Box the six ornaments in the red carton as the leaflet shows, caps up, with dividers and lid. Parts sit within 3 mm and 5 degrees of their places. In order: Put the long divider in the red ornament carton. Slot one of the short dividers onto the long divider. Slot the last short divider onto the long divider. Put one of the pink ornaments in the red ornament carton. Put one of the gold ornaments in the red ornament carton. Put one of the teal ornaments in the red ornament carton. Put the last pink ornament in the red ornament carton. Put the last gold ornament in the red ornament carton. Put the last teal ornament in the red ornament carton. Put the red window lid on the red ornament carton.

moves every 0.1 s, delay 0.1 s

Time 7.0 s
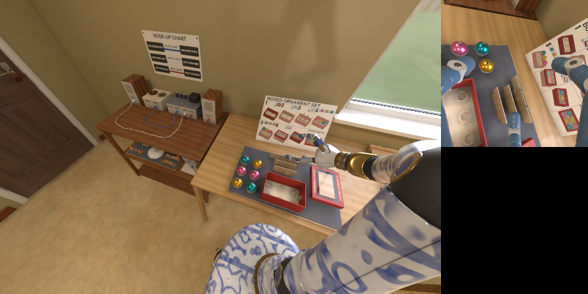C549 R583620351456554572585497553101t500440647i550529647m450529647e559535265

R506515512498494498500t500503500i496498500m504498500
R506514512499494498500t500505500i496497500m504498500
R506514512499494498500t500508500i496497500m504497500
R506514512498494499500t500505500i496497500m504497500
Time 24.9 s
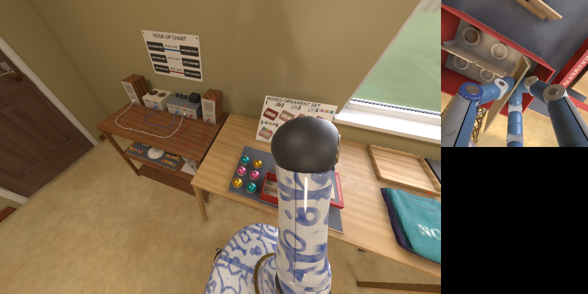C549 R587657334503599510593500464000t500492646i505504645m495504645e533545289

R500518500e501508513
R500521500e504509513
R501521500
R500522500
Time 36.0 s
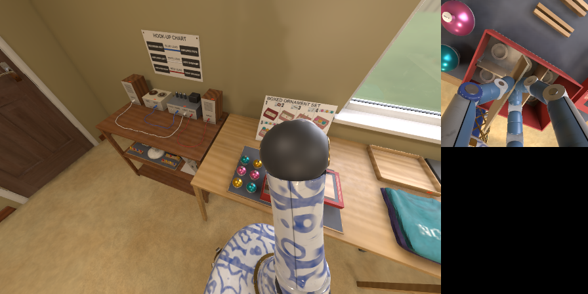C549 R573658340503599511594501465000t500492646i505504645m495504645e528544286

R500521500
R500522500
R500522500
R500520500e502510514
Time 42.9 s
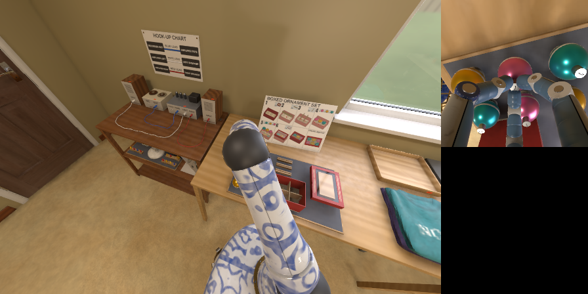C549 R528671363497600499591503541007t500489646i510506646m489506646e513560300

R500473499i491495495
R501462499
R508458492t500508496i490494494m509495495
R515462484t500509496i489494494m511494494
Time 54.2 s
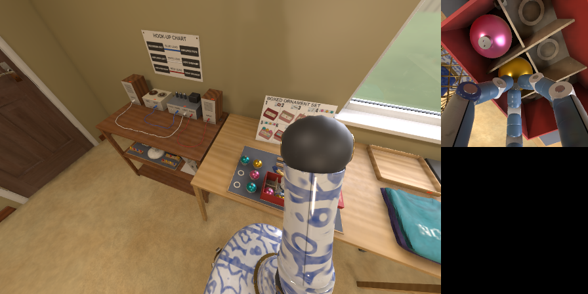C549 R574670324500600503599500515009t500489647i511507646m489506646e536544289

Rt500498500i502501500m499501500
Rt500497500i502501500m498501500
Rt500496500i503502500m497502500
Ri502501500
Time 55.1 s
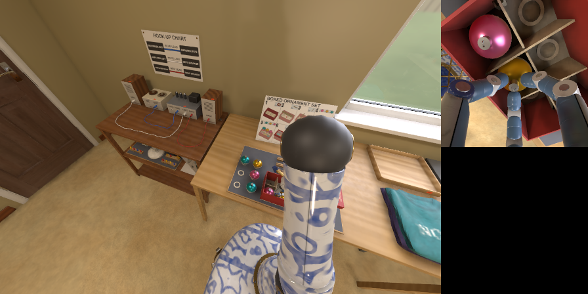C549 R574670324500600503599500515019t500482647i515509647m485508646e536544289

R495477502499501500500t500499500i501501500m499501500
R480480507498505499500
R465488514496508498500t500498500i502501500m498502500
R457495517495509498500t500498500i502501500
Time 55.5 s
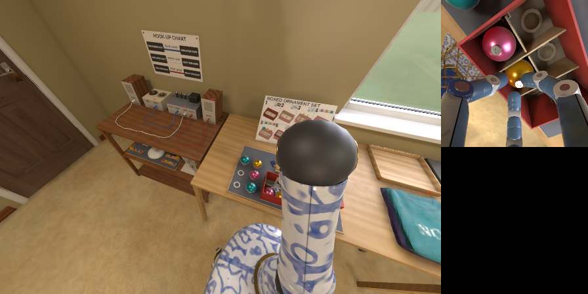C549 R568663327501600501599499510021t500482647i516509647m484509646e532541283

R455499517496510498500t500498500i502501500m498501500
R455501517496510498500t500498500i502501500m498501500
R456501517496509498500t500498500i502501500m498501500e467516505
R465500514497507499500t500498500e474514504
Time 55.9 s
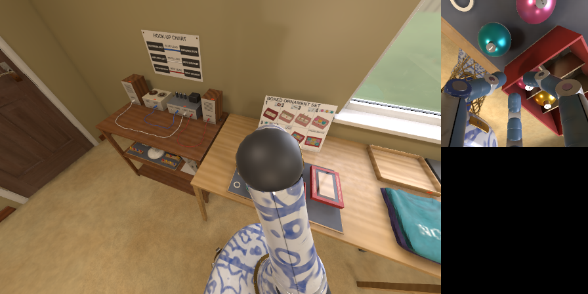C549 R548662334504600493600496496026t500479647i518511647m482510646e518546283

R474500510498506500500
R487500505
hold
R500500500
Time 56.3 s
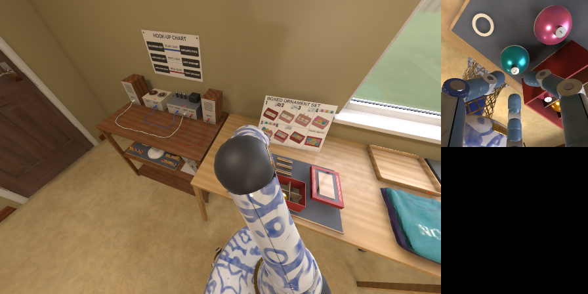C549 R539663337504599490599495489029t500478647i519511647m481511647e509550285

hold
R500501500t500501500
R501508500t500504498i495497498m505497498
R501516500t500503500i498499500m502499500
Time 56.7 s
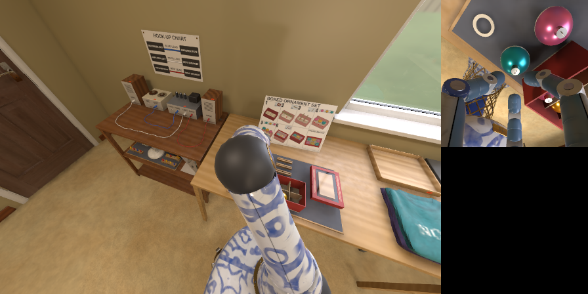C549 R539663337504599490599495489028t500478647i519511647m481511647e509550285

R500518500t500505500i496498500m504498500
R500517500i497498501
R500510499t500504500i496498500m503498500
Rt500505500i496497500m504498500
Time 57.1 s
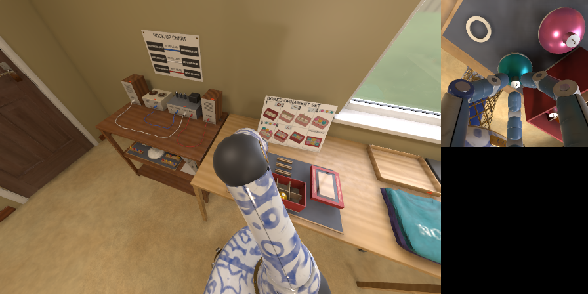C549 R539671337504599490599495489019t500483646i515509647m485509646e509554289

Ri496497500m504498500
Rt500505500i496497500m504498500
Rt500505500i498499500m504498500
R500500500t500499500i500500499m504497500
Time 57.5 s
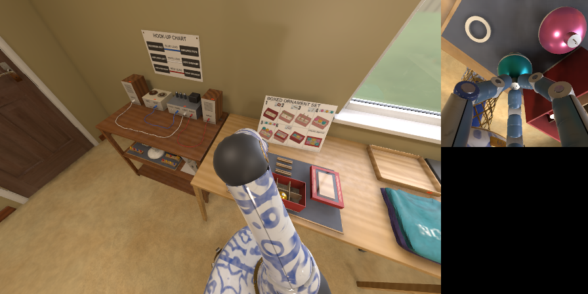C549 R539671337504599490599495489010t500488647i512507647m488507647e509554289

Rt500503498i494496497m504497498
Rt500507495i488493493m509494494
R500499500t500509496
R500493500i490494495
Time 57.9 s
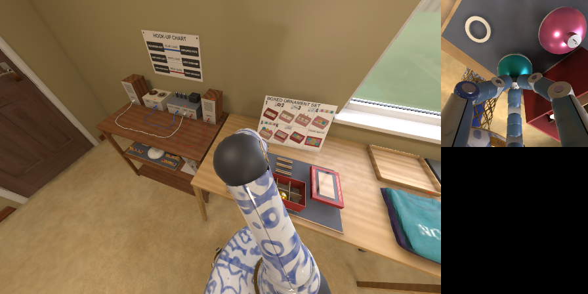C549 R539671337504599490599495489008t500488646i511506646m490506646e509554289

R500485500m508496495
R500474500
R502464499
R509459496t500508496i490493494m509495495
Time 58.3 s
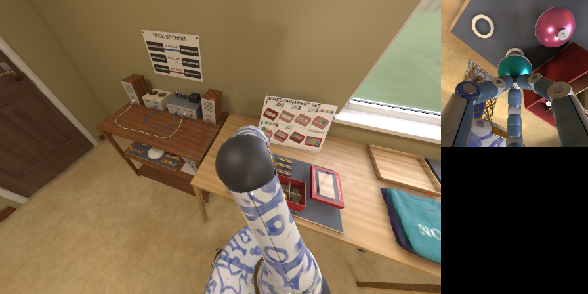C549 R539662337504600491599495489008t500489646i511506647m490506646e510551285

R518462493t500509495i488492493m511494494
R531477489t500510495i487492492m512493493
R542492485499500499500i486491492e515493498
R546499482t500510495e515496502
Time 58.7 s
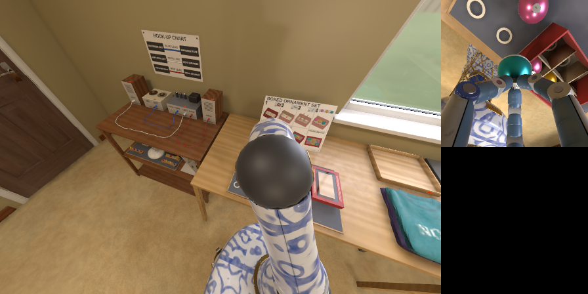C549 R549649334504600491599495489008t500489646i510506647m490506646e517543277

R545501482t500509496i488492493m511494494
R546502483t500510495i487491492m512493493
R546502483
R545501483
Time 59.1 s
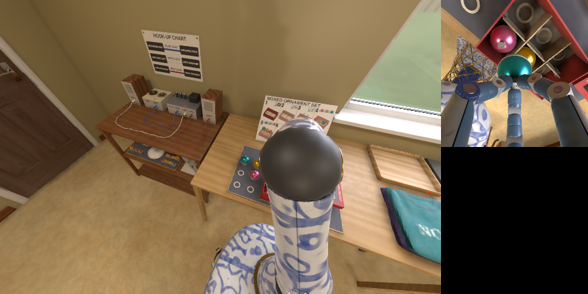C549 R570650326504600491599495489007t500489646i510506647m490506646e525541278

R543501483
R536501486
R526501490
R513501495
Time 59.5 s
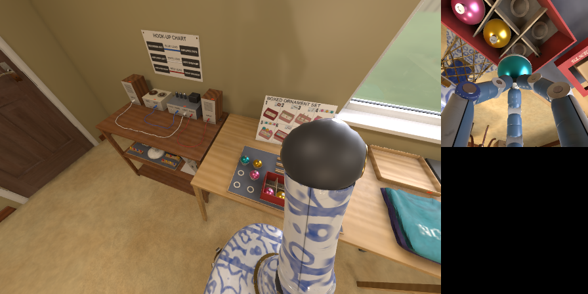C549 R587650319504600491599495489007t500489646i510506647m490506646e533540281

R504500499499500499500t500507496i491494494m508496495
hold
R500500500500500499500
Ri491494495
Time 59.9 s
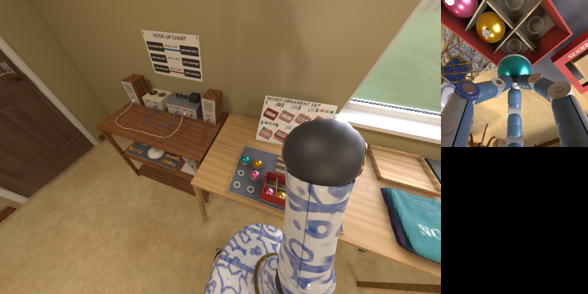C549 R589650319505599490599494489008t500488646i510506646m490506646e535541283

hold
R500502500
R500514501500500501500
R499527502501499502500e504511521
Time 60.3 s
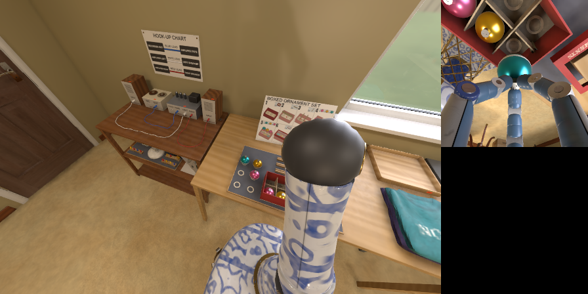C549 R589652319505599490599494490008t500489646i511506646m490506646e535541283

R499530502501499502500t500508496i490493494m509495495e504512522
R500528501t500509496i489492494m510494495
R501523500t500510495i487491493m512494494
R500518500i487491492m512493493
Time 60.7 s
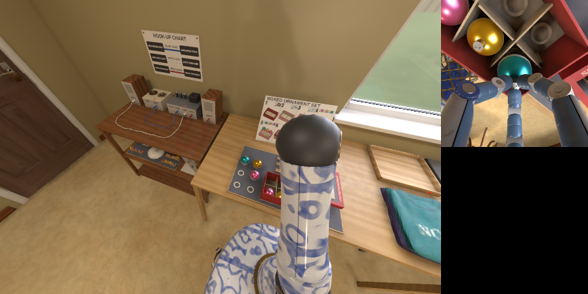C549 R589665319503600491599496490008t500489646i511506646m490506646e536546292

R499509499
R500502499t500511495
Rt500507497i491494495m508496496
hold
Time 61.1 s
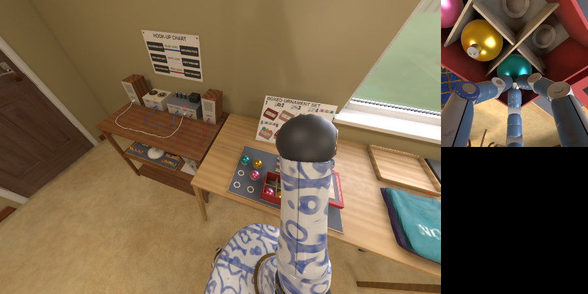C549 R589669319503600491599496490007t500489646i510506647m490506646e538548295

R500500500
R500502500501500499500t500508496
R501504500
R501504500
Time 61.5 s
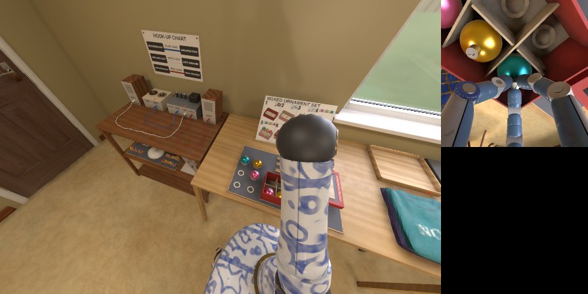C549 R589669319504600492599495490008t500488646i511506647m490506646e538548295

R500503500t500506497i493495496m506497497
Rt500502499i498498499m502499499
Rt500499500i501500500m499500500
Rt500498500i501501500m499501500
Rt500498500i502501500m499501500
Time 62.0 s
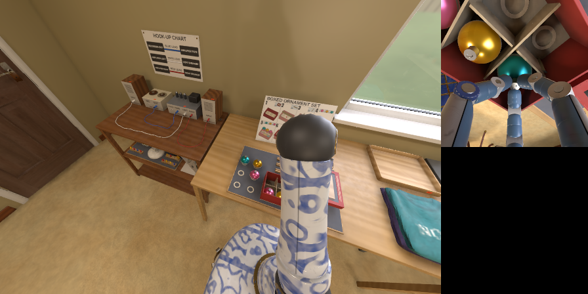C549 R589670319504600492599495490011t500487647i512507647m488507646e538549296

Rt500498500i502501500m498501500
Rt500497500i503502500m497502500
Rm498501500
Rt500498500
hold
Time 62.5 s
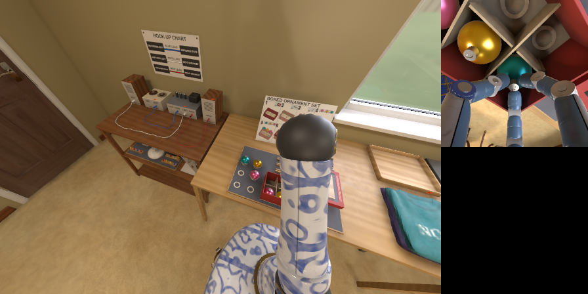C549 R589670319504600492599495490017t500484647i515508647m486508646e538549296

Rm499500500
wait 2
R500489500501501500500
R497479502501502500500t500499500i501500500m499501500
R485479511502505499500
R474486523502509499500t500498500i502501500m499501500
